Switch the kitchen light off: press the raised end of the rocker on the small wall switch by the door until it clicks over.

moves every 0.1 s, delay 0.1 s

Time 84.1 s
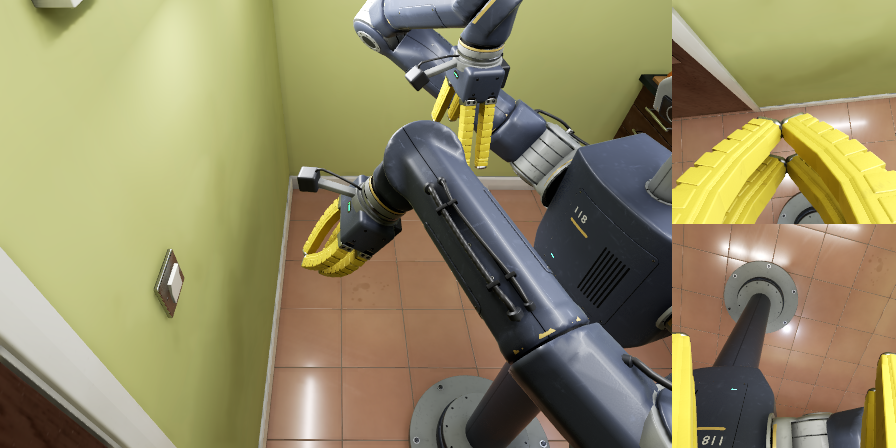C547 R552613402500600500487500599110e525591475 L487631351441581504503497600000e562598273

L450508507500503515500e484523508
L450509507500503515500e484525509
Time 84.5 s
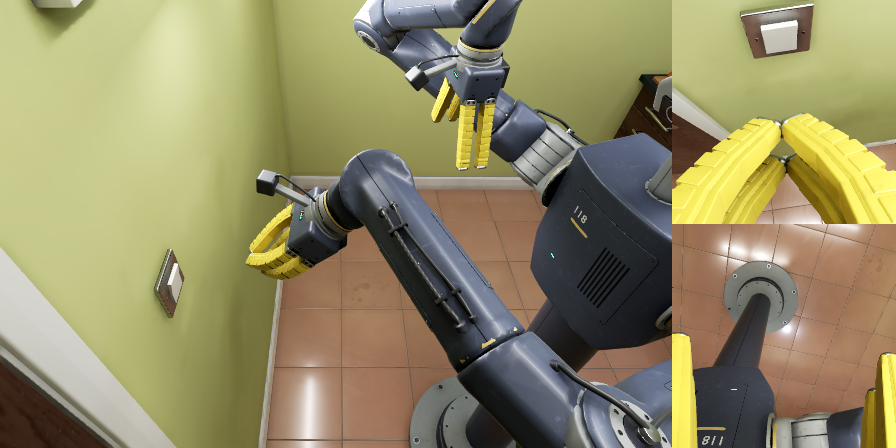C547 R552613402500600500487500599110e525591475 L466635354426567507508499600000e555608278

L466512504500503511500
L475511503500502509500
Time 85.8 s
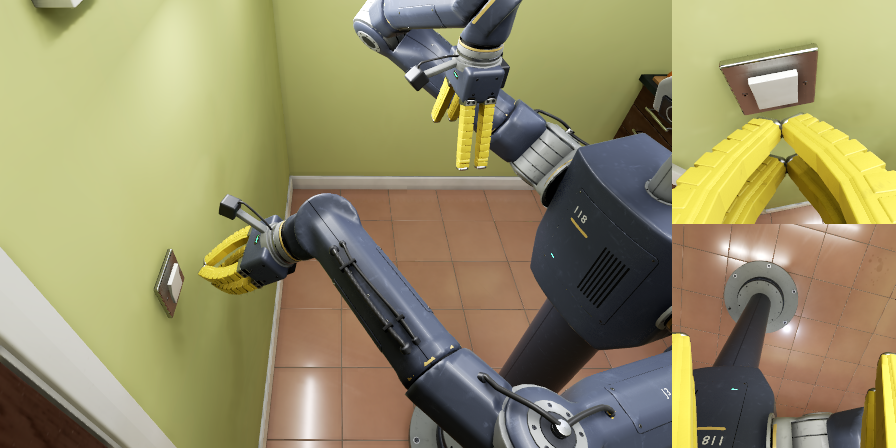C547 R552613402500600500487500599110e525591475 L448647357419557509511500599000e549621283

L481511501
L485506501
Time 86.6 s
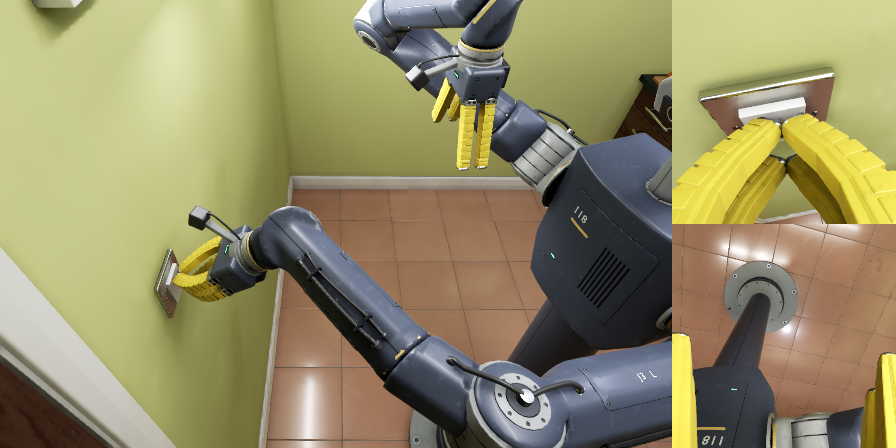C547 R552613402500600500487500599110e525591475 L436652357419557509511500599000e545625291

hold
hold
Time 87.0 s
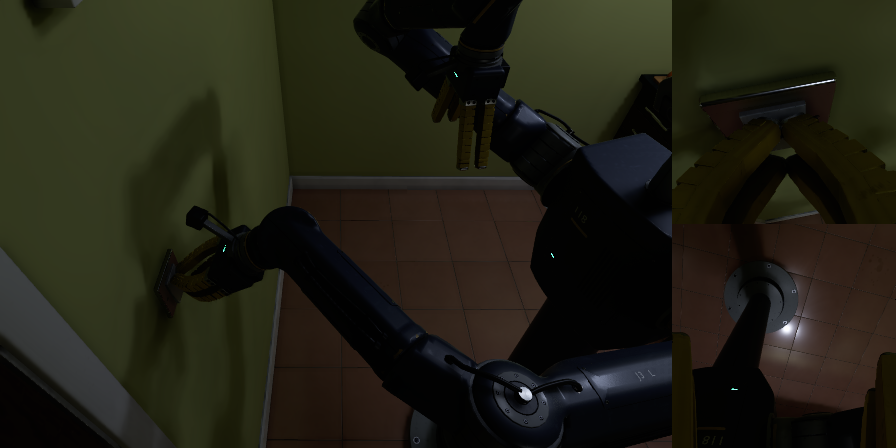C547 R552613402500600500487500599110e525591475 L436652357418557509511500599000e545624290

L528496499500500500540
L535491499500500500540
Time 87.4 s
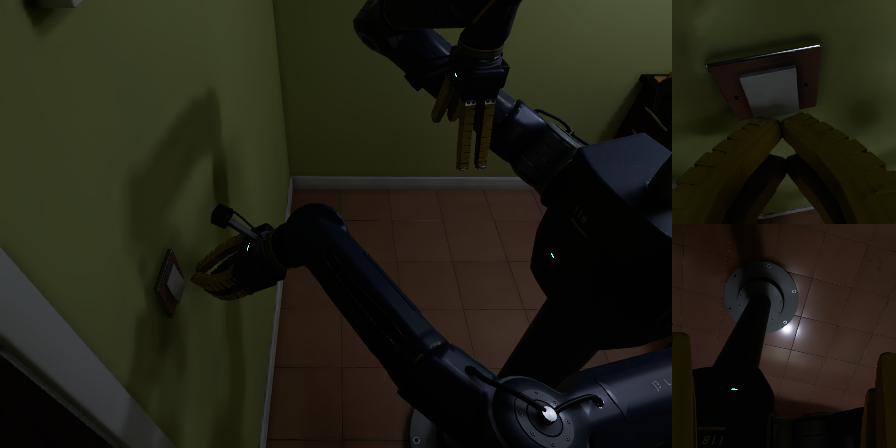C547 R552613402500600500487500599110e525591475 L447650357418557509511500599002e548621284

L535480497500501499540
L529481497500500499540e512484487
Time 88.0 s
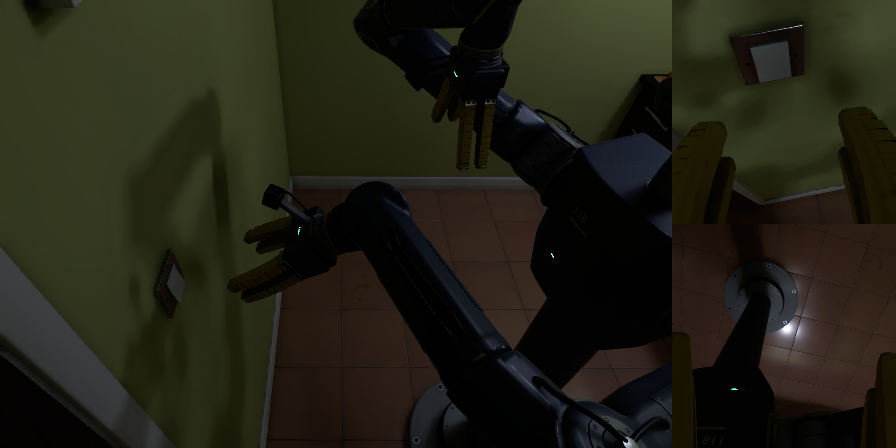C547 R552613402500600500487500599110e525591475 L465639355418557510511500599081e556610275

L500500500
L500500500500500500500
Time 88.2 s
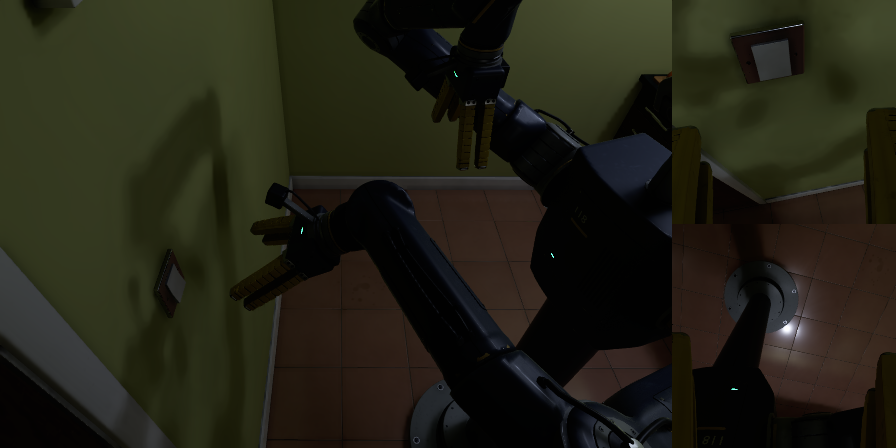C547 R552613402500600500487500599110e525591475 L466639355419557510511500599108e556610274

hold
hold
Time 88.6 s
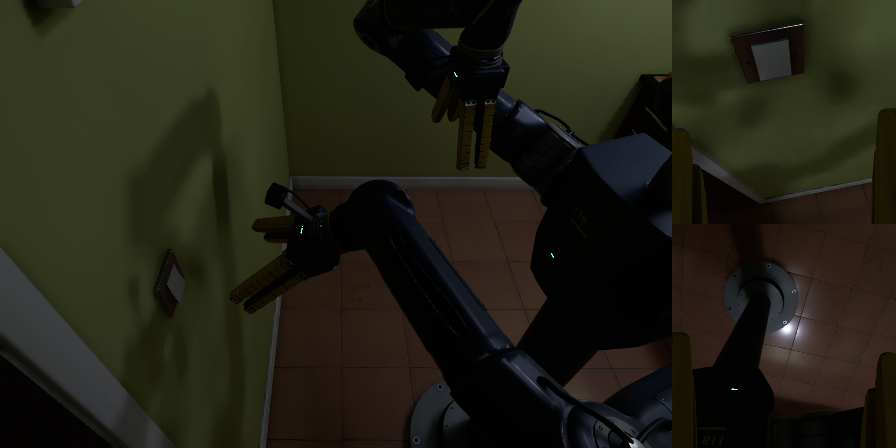C547 R552613402500600500487500599110e525591475 L466639355419557510511500599110e556610274

hold
hold
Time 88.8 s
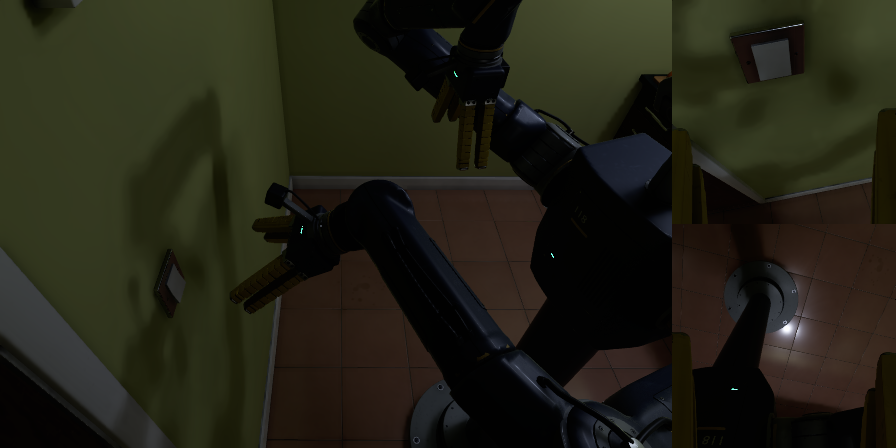C547 R552613402500600500487500599110e525591475 L466639355419557510511500599110e556610274

hold
hold
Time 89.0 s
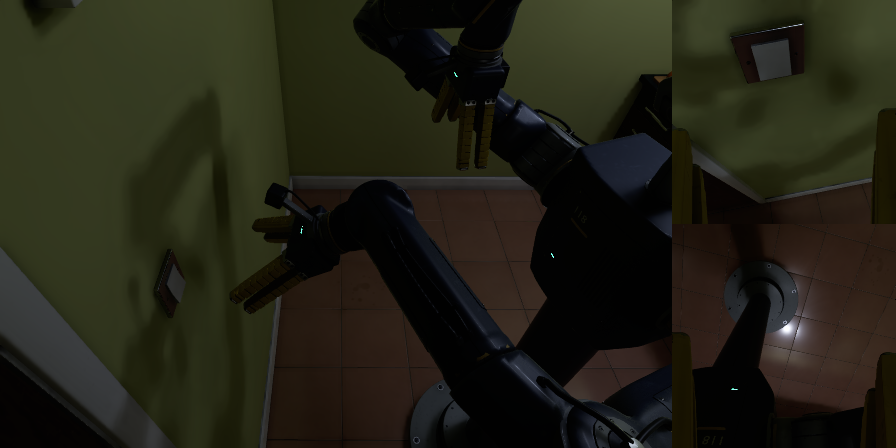C547 R552613402500600500487500599110e525591475 L466639355419557510511500599110e556610274

hold
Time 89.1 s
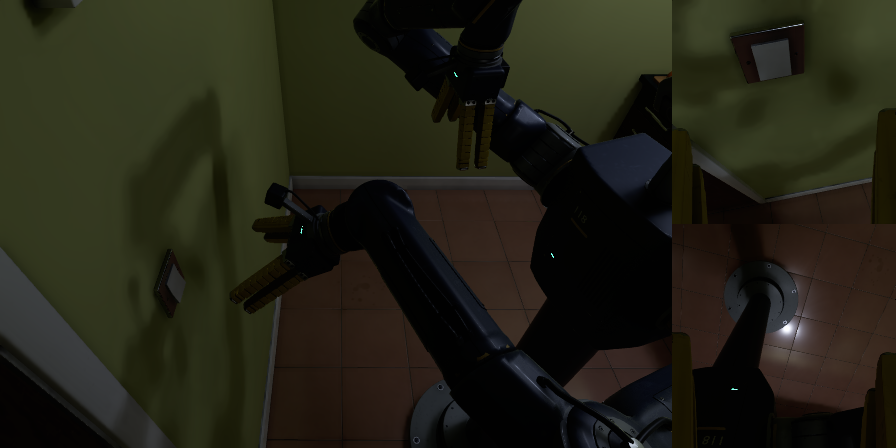C547 R552613402500600500487500599110e525591475 L466639355419557510511500599110e556610274

hold
hold
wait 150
done
